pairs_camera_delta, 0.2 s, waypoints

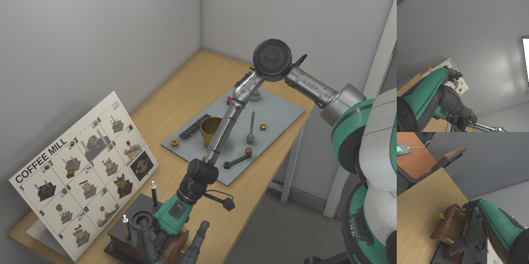R -82 285 1186, -28 59 76, -50 59 -64, 96, tips 15 -12 123, 24 105 124, 6 106 125, -10 40 66, -22 39 59. L -46 181 828, 6 -80 60, 99 -3 -14, 96, tips 15 12 123, 21 -106 124, 4 -106 125, -13 -107 122, -28 -104 102. Base. Camera 1096, 0 -73 -69

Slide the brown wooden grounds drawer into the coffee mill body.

R: position x=+26 y=+3 z=-17 rotation rx=+1.0 ry=-1.0 rz=+1.1 thumb thumb_x=+0 thumb_y=+8 thumb_z=+2 index index_x=+0 index_y=-6 index_z=+1 middle middle_x=+0 middle_y=-3 middle_z=+0 ring ring_x=+0 ring_y=+0 ring_z=-1 little little_x=+1 little_y=+0 little_z=-1 | L: position x=+1 y=+0 z=+0 | base forward=+0 left=+0 turn_left=+0.0
